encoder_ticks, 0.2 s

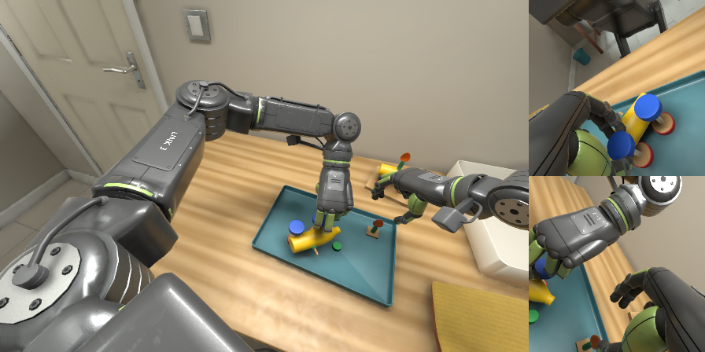R joints 82 32 -80 102 75 -50 11, 502 18 955, 10 15 -98, 49 85 18, 50, tips 15 14 124, 24 79 125, 7 79 126, -10 40 66, -22 39 60. L joints 95 32 -106 81 131 -87 -108, 430 139 887, 0 1 -100, 87 49 1, 29, tips 15 -24 124, 23 -68 125, 4 -68 125, -10 -43 56, -22 -42 51. Torso joints 375. Base. Camera 89 50 1347, 57 44 -70, 61 -79 0
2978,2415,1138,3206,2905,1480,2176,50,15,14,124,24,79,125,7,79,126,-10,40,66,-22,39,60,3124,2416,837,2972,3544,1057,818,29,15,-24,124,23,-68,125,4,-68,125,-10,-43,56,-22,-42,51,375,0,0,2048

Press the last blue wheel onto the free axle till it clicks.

2978,2415,1138,3205,2905,1480,2175,50,15,15,124,24,79,125,6,79,126,-10,40,66,-21,39,60,3123,2416,837,2971,3544,1057,818,14,18,-57,111,21,-50,119,5,-52,118,-10,-43,56,-21,-42,51,375,0,0,2048
